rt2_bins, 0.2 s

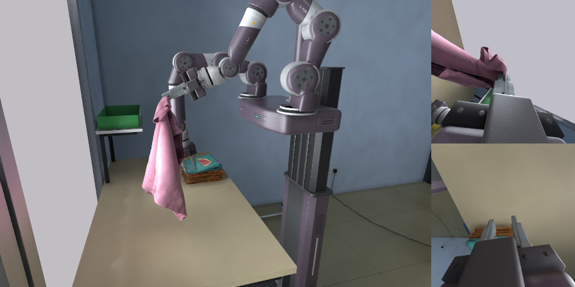R 363 -204 142, -21 -1 -98, 98 0 -21, 36. L 479 77 528, 89 -21 -41, 40 -9 91, 3. Base. Camera 556 961 639, -25 -92 -30, -96 27 0

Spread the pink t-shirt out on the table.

0 128 128 128 128 128 128 156 128 128 128 128 128 128 255 128 128 128
